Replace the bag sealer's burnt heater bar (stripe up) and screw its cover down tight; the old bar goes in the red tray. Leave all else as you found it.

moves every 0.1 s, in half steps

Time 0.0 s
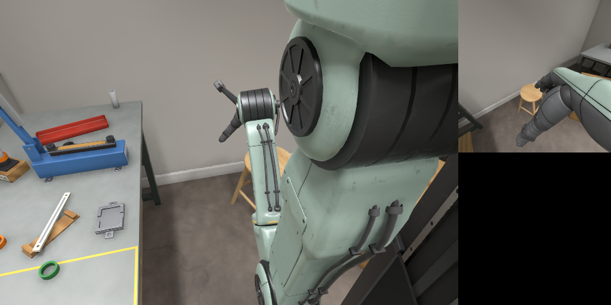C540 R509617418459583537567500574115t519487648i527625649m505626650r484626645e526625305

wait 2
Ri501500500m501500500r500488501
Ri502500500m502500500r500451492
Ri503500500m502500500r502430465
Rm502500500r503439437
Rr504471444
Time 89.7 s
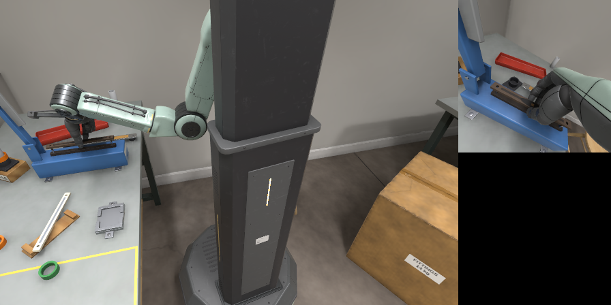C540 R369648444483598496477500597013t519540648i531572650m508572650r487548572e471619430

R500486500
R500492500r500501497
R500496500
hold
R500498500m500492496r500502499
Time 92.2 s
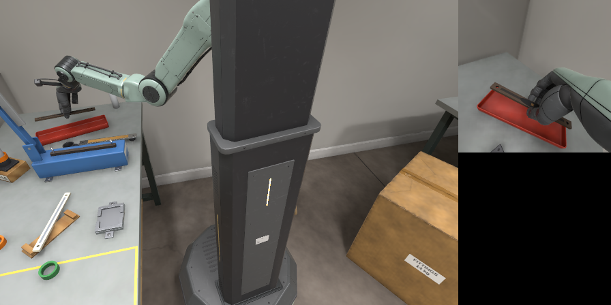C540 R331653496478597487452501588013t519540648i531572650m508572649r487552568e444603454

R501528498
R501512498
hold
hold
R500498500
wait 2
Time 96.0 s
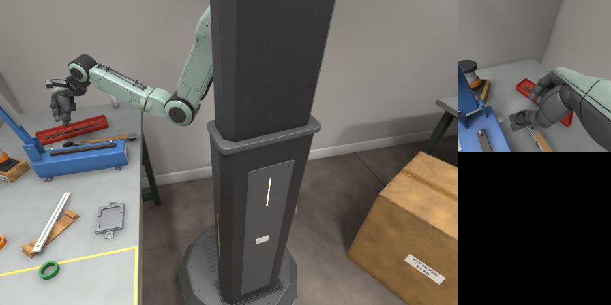C540 R346642465475594475427499568026t519533649i531579650m508579650r487549580e465617444

R539502390496468498500
R537502390496468498500
R534502386498468499500
R532502387498468499500
R530500386498468499500
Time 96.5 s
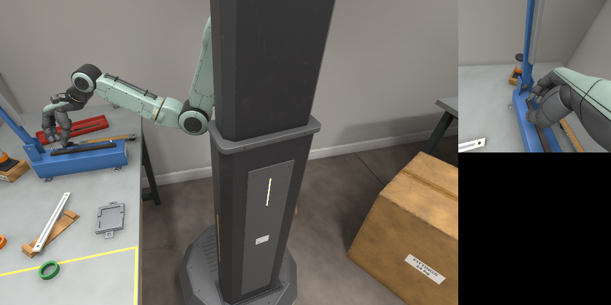C540 R356642434484593468410499544026t519533649i531579650m508579650r487549580e475621437

R528500386498468499500
R523502386498468499500
R522502385498468499500
R520502384500468500500
R516500383500468500500
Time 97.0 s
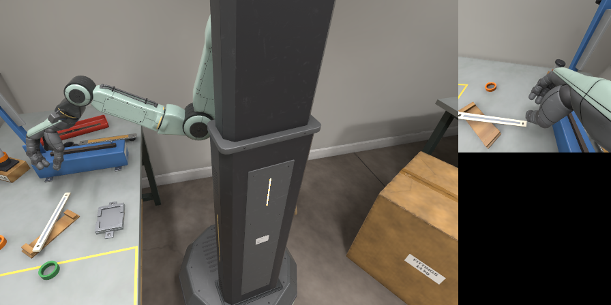C540 R363642402494594465401500516026t519533649i531579650m508579650r487549580e477621432

R515504386501470498500
R511512394501472498500
R508532412500476500500
R504554436500482500500
R503568464500490500500
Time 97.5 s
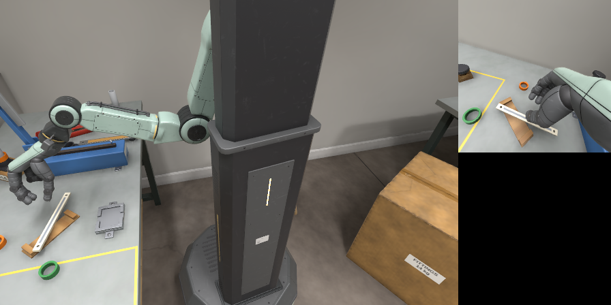C540 R366647378503594467400500493026t519533649i531579650m508579650r487549580e474620426

R500570485
R500556496497500501500
R500534500
R501516503
hold
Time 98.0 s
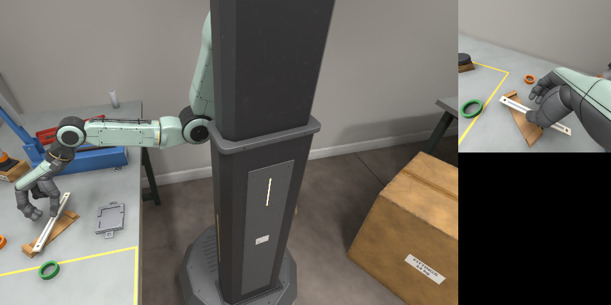C540 R366661374504594466400500490026t519533649i531579650m508579650r487549580e476620426

R500500500
hold
hold
R498508506t500498500i500502500m500502500
R498518510499500502500t500497500i500503500m500503500
R498526510
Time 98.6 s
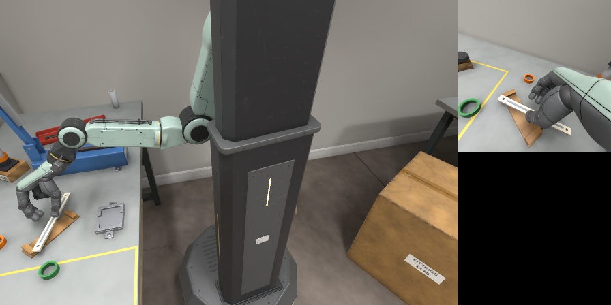C540 R366663375503594466400499490029t519532649i531580650m508581650r487549580e476621427

R499532506
R499532502502500501500
R500530500504500500500
R501520498
R500510500
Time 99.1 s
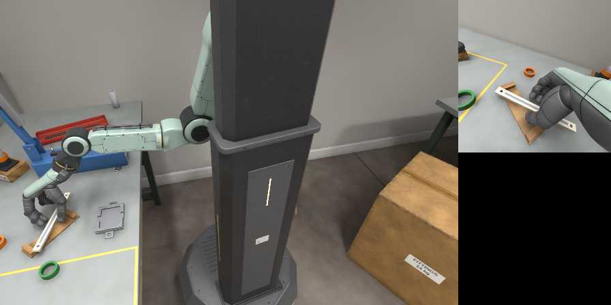C540 R366671376503594467400500490032t519530649i531582650m508582650r487549580e476621427

R500504500
hold
hold
R500502500504500502500t500504500i500496500m500497500
R500502500506500501500t500505500i500494500m500495500
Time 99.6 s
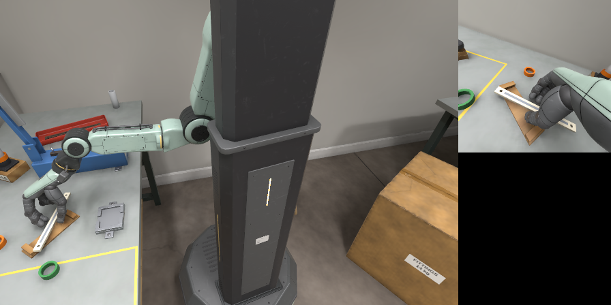C540 R366672376503595469400499490030t520531649i531580650m508581650r487549580e476621426

R501502498506500501500
Rt499505500i500494500m500495500
R498502499502500501500t499506500i500494500m500495500
R498502499502500501500i500494500m500495500
R500504500502500501500t499508499i500494500m500495500
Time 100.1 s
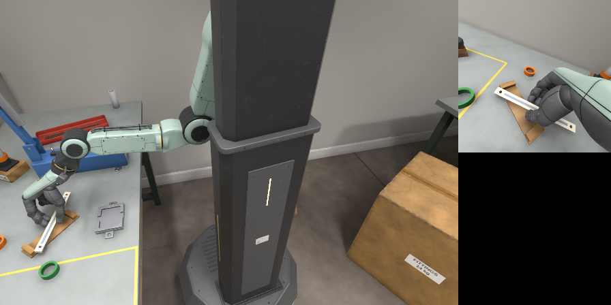C540 R366671376503596472400500490019t520534650i531571650m508573650r487549580e476620426

R500504500502500501500t500508499i500494500m500495500
Rt500508499i500500499m500495500
R498502499t499505499m500499500
R500498500t500509498i499496499m500498499r500500499
R500490500t500509497m500497498r500500497
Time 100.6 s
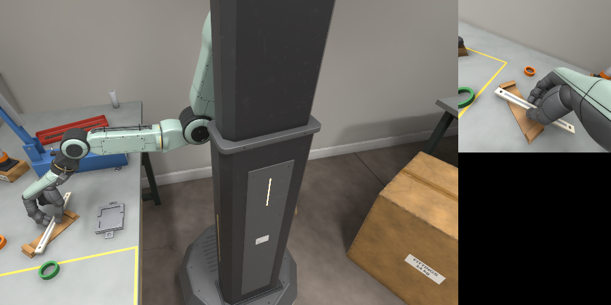C540 R366671376503596473400500490010t520539649i531567650m508571650r487549579e476621426

R500476500m500496498r500500496
R500466500t500504499i500497499m500495498
R500462500t500503499i500498499m500498499r500500497
R498464499t499495502i500501501m500501502r500500504
R500474500t499499501i500499501m500499501r500500504
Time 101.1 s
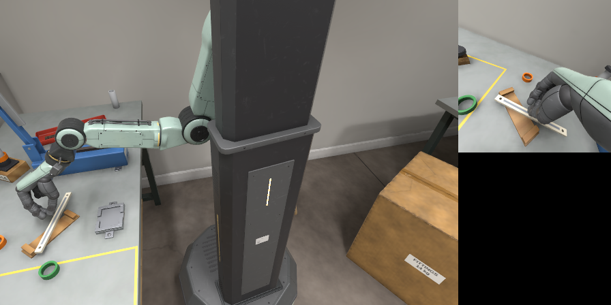C540 R366662376502596473400499490002t520544648i530563650m508567649r487548577e476620426

R500484500t499500502m500497501
R500492500t500504501m500495500
Rt500505500
Rt500506500
Rt501507498i500497499m500498499r500500499
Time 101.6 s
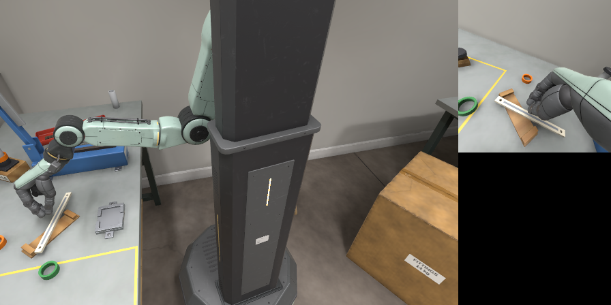C540 R366661376502596473400499490000t519547649i530562650m508562650r487549579e475620425

Rt501513496i499494498m499494497r500500497
Rt501511496i499495499m499495497
Rt500499500i501510503m499492492
Rt500477504i498535505m498485474
Rt497451502i495548502m499486455r500500502
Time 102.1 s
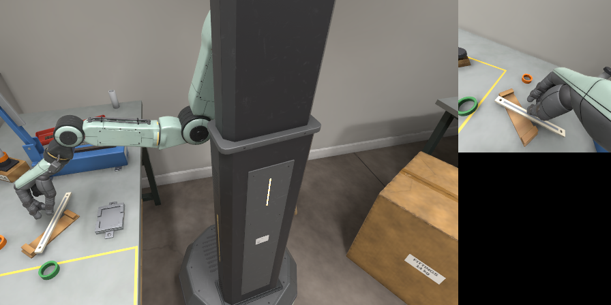C540 R366661376502596473400499490008t520539651i531582655m506550632r487549577e475620425

Rt497448499i491548497m500497451r500500503
Rt501464497m502504470
Rt502480497i493519495
Rt502489498m501502496
Rm500502497
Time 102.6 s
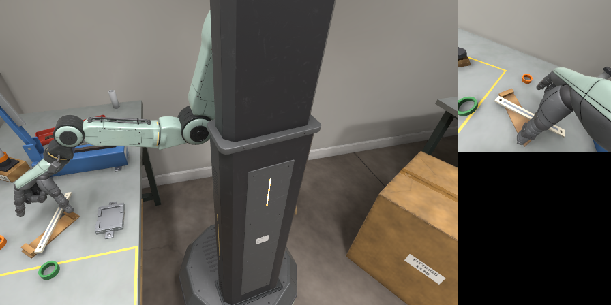C540 R366661376502596473400499490080t519489648i520625648m508551592r487549579e475620425

Rt500497499
Rt500505501i500497501
Rt500509501i500494502
R501504498t500512501i500491502
R502508496502500501500t500511500i500489501
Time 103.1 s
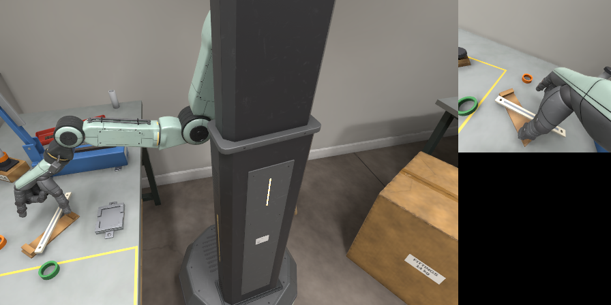C540 R366661376502596473400500490067t520498649i520617651m508552590r487549579e475620425

R502508496t500511500i500489500
R502508496503500499500t500510499i500491499
R502510496504500500500t500509497i500491500
R500510496t500510490i500491495
R502510496502502501500t501511484i500490490
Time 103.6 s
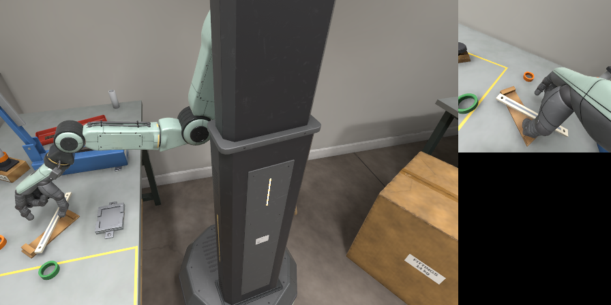C540 R366664375502597475400500490042t520515643i520600648m508552590r487549579e475620425

R502508496503502499500t502509483i501490485
R502510496504500500500t502506489i502491485
R501510494t501506495i502491490
R502508494502500501500t500506499i502490496
R502508496i501492499
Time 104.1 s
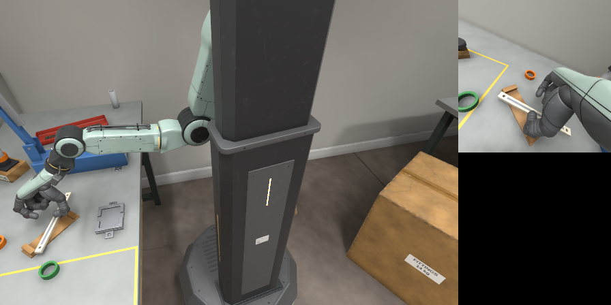C540 R367667374502598478400500491023t522526629i522584631m508552590r487549579e475620424

R501508498502500501500t500506500
R501506498t500497500i500499499m500500499
Rt501502498i501494498m500500497r500500498
Rt500499500i500499500m500500499r500500501
Rt500504500m500500501r500500501
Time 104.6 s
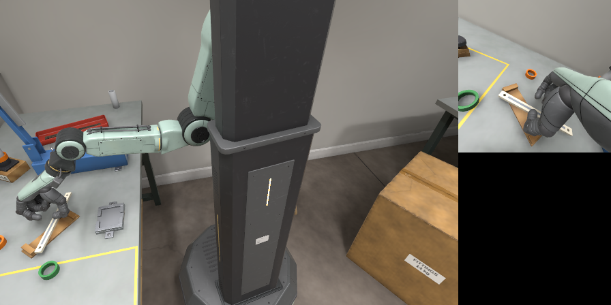C540 R367668373502598479400500491018t522529629i523579630m508552589r487549580e475620424

Rt500501500i500501500r500500501
Rt501504499i501496499m500500499r500500498
R500502500t500502500i500501500m500500501r500499500
R500508500t500502500i500498500m500500499r500500499
R501516498503500499500i499503501m500500501r500500501
R499524497
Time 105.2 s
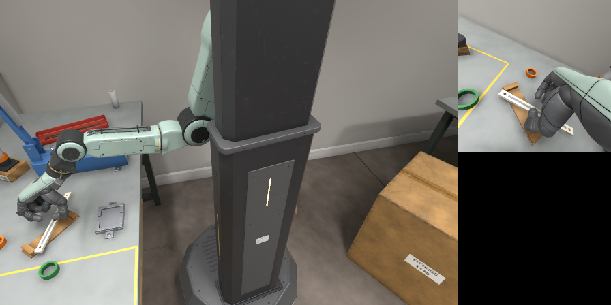C540 R367670373502598479400500491014t522533628i523579630m508552589r487548579e475620424

R499526497500502500500
R501522498
R500518500
R500516500
R500514500
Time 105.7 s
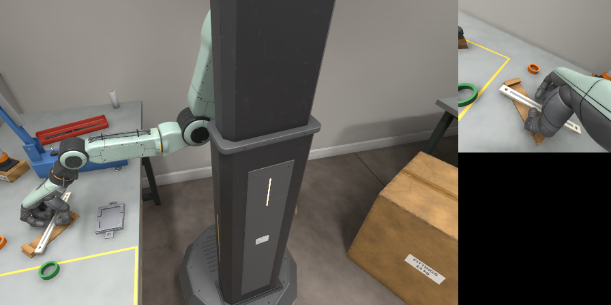C540 R367676373502598479400500492015t522533628i523581631m508552590r487548580e475620423

R500510500
R500506500
hold
Rt500499501
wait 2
Rt500503500i501497500
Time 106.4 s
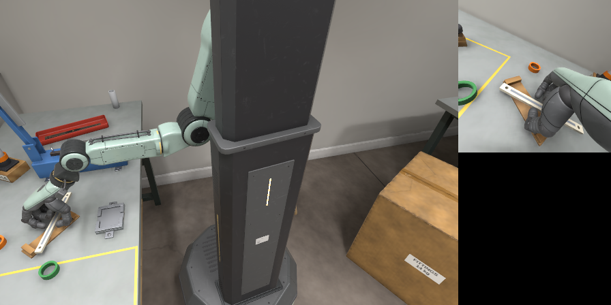C540 R366677373502598479400500492015t522533628i523581631m508552590r487548580e475620423

Rt500505500i501495500
hold
Ri500495500
Ri500495500
Ri500495500
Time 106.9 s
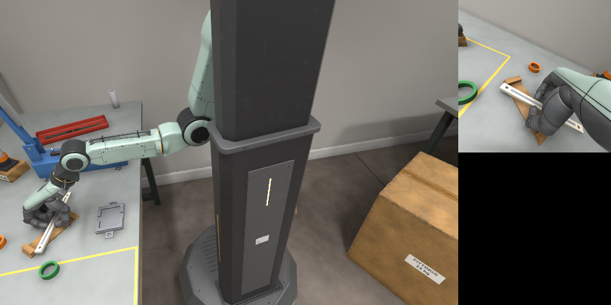C540 R367677373502598479400500492006t523537628i524573631m508552590r487548580e475620423

Rt500502500i501495500
Rt500501500i500500499
Rt500501499i501497498m500500499r500500499
Rt500505498i501495497m500500496r500500497
Rt500507497i501492496r500500496
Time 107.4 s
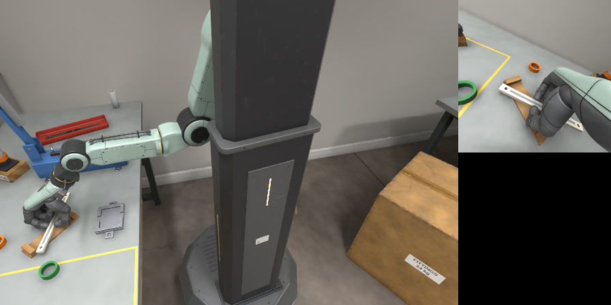C540 R367677373502598479400500492005t522538628i525571630m508552587r487548578e475620423

Rt501507497i501493497m500500496
Rt501508497i501492497m500500496r500500497
Rm500500496r500500497
Rt501509497m500500496r500500497
Rm500500496r500501497
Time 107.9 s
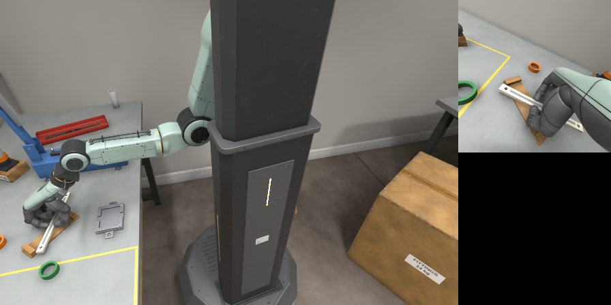C540 R367677373502598479400500492004t522538628i524570630m508552581r487548573e475620423

Rt501506498i501495498m500500496r500501497
R500498500m500500497r500501497
R500496500m500501497r500501497
R500488500
R502478501
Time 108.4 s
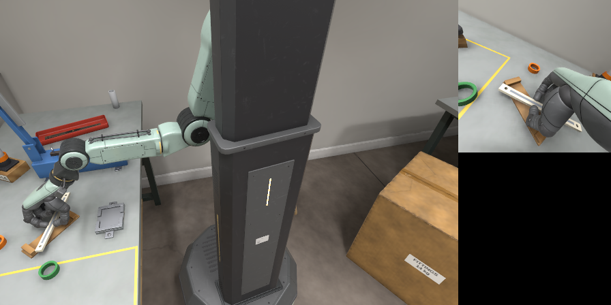C540 R367676373502598479400500492004t523538628i524570631m508553576r487550569e475620423

R500472500i501494497m500501499r500502499
R500472500
R500470500t501507497i501493497
R500472500t501508496i502492496
R500476500t501509496
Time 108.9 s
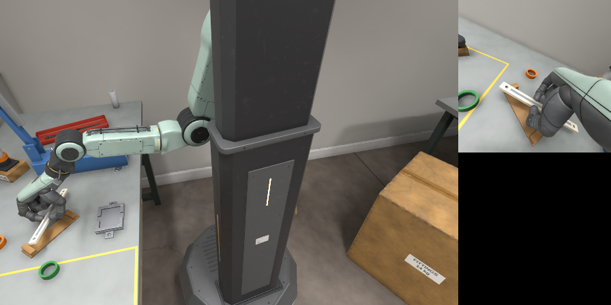C540 R367668373502598479400500492005t523538628i524570631m508554576r487552568e475620423

R500484500t501510496i502491496
R500490500
hold
hold
R500486500
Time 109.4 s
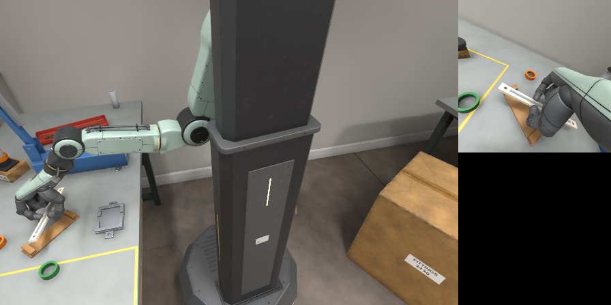C540 R367666373502598479400500492004t522539628i525570631m508554576r487552568e475620423

R499470502
R499444506500502500500
R503428514501508498500
R504430530503518499500
R507446549503528497500
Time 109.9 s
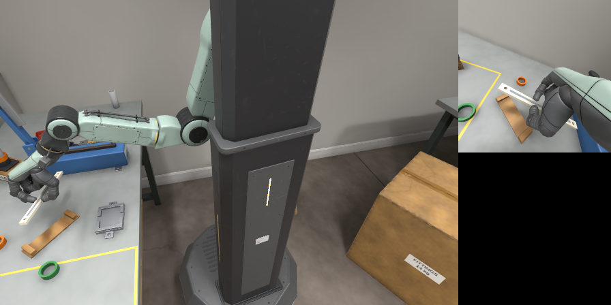C540 R367650378500598480400500502004t522539628i525570631m508554576r487552568e474620423

R508468567503540497500
R507488579504548495500
R505498583504550495500
R503500584506550496500
R503500584506550496500
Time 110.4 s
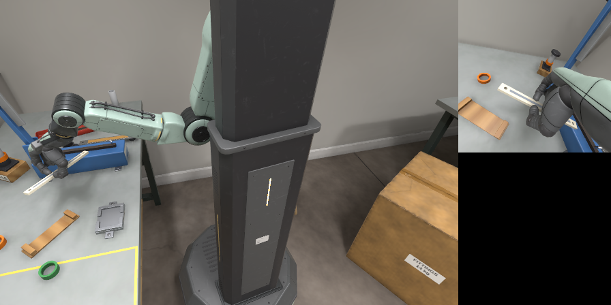C540 R368647398496599484409503541004t522539628i525570631m508554576r487552568e477621425

R501502583506552496500
R496502583506552496500
R493500582507552494500
R493500582507552494500
R491500581506552496500
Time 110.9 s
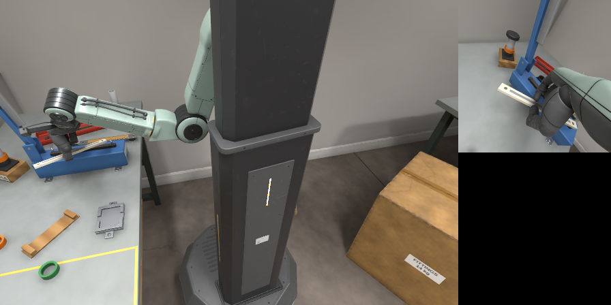C540 R367647423493599491443503582004t522539628i525570631m508554576r487552568e471619426

R488500582506552496500
R485498579506550496500t503509496
R488500569506544496500
R489502556506536496500
R490510537503524497500
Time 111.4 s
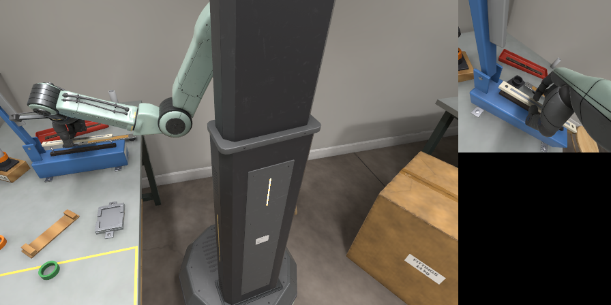C540 R363648441494600498480501598005t524538628i525570631m508554576r487552568e460614427

R495516522503514499500
R500516511
R499510502t501508497i500492496
Rt501505498i500495497r500500499
Ri500496498
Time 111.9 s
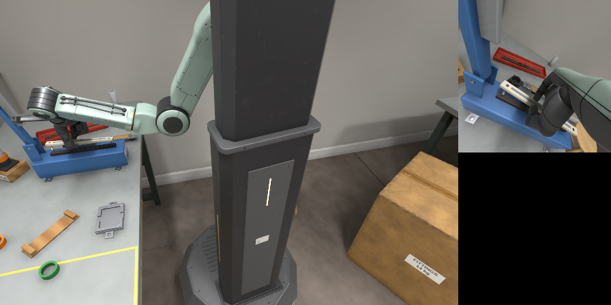C540 R363651443494600499484500599005t524538629i524570631m508554576r487552568e458614428

Rm500500501r500499500
hold
Rt500505498
hold
hold
hold
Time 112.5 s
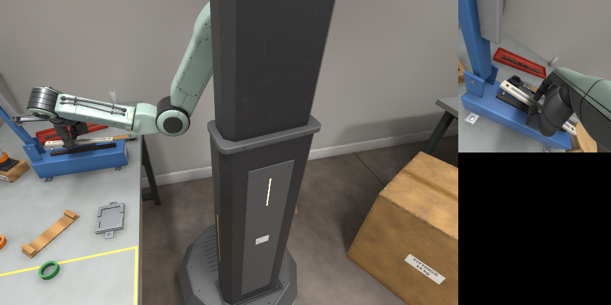C540 R363651443494600499484500599005t523538629i524570631m508554576r487551568e458614428

R500500500501498498500
R500500500501494498500
R500498500501492498500
R503498499500492496500
R503500499500492496500
